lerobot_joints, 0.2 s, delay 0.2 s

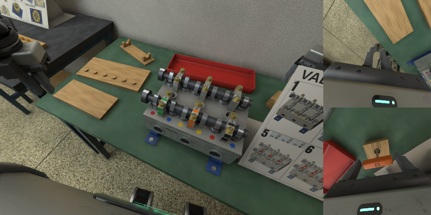R joints 101 41 -120 61 -71 76 -127, 559 -348 114, 0 0 -100, -62 -79 0, 95. L joints 81 96 -75 125 -86 94 -126, 300 399 172, 0 0 -100, 43 -90 0, 20. Torso joints 378. Base. Head 14 53. Camera 111 18 462, 58 15 -80, 25 -97 0
{"right_j1.pos": 101.4, "right_j2.pos": 40.7, "right_j3.pos": -119.5, "right_j4.pos": 60.6, "right_j5.pos": -71.2, "right_j6.pos": 75.6, "right_j7.pos": -126.5, "right_grip.pos": 87, "left_j1.pos": 80.7, "left_j2.pos": 96.3, "left_j3.pos": -75.0, "left_j4.pos": 124.7, "left_j5.pos": -86.0, "left_j6.pos": 94.0, "left_j7.pos": -125.7, "left_grip.pos": 18, "t1.pos": 377.5, "forward.pos": 0.0, "left.pos": 0.0, "turn_left.pos": 0.0, "pan.pos": 14.5, "tilt.pos": 53.4}

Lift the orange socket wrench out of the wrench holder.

{"right_j1.pos": 102.5, "right_j2.pos": 40.7, "right_j3.pos": -120.2, "right_j4.pos": 60.9, "right_j5.pos": -70.5, "right_j6.pos": 76.0, "right_j7.pos": -126.6, "right_grip.pos": 60, "left_j1.pos": 80.8, "left_j2.pos": 96.3, "left_j3.pos": -75.0, "left_j4.pos": 124.7, "left_j5.pos": -86.0, "left_j6.pos": 94.0, "left_j7.pos": -125.8, "left_grip.pos": 18, "t1.pos": 377.4, "forward.pos": 0.1, "left.pos": 0.0, "turn_left.pos": 0.0, "pan.pos": 14.4, "tilt.pos": 53.3}
